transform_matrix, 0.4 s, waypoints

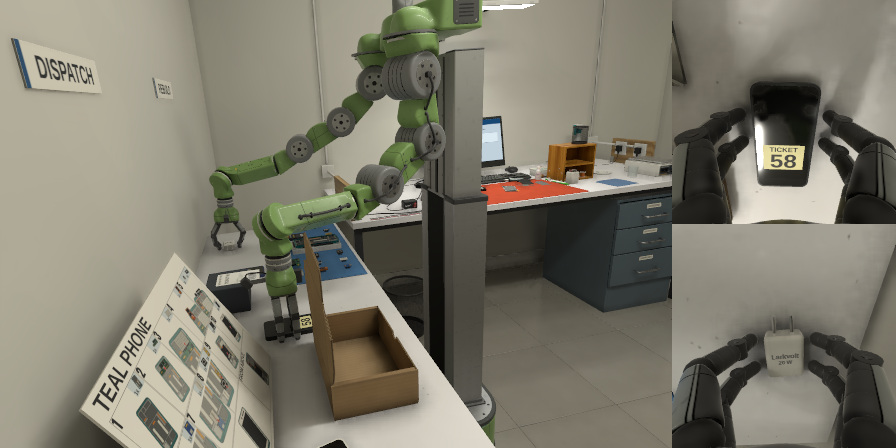R 657 -274 819, 6 1 -100, 99 12 6, 57, tips 18 -37 147, 18 36 146, -18 36 146, -18 -37 146. L 467 374 815, 0 0 -100, 7 -100 0, 86, tips 18 51 147, 18 -51 147, -18 -51 147, -18 51 147. Base. Camera 450 1250 1320, -13 -95 -29, -98 16 -8
right matrix: -0.125 0.991 0.056 0.657 0.992 0.124 0.011 -0.274 0.003 0.057 -0.998 0.819; gripper: 0.057; thumb: 0.018 -0.037 0.147; index: 0.018 0.036 0.146; middle: -0.018 0.036 0.146; ring: -0.018 -0.037 0.146
left matrix: 0.998 0.069 -0.001 0.467 0.069 -0.998 0.003 0.374 -0.001 -0.004 -1.000 0.815; gripper: 0.086; thumb: 0.018 0.051 0.147; index: 0.018 -0.051 0.147; middle: -0.018 -0.051 0.147; ring: -0.018 0.051 0.147
base: 0.000 0.000 0.000

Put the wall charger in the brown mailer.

right matrix: -0.125 0.990 0.058 0.657 0.992 0.124 0.009 -0.274 0.002 0.059 -0.998 0.819; gripper: 0.045; thumb: 0.018 -0.028 0.147; index: 0.018 0.028 0.146; middle: -0.018 0.028 0.146; ring: -0.018 -0.029 0.146
left matrix: 0.998 0.069 -0.002 0.467 0.069 -0.998 0.002 0.373 -0.002 -0.002 -1.000 0.811; gripper: 0.073; thumb: 0.018 0.041 0.147; index: 0.018 -0.043 0.147; middle: -0.018 -0.043 0.147; ring: -0.018 0.042 0.146
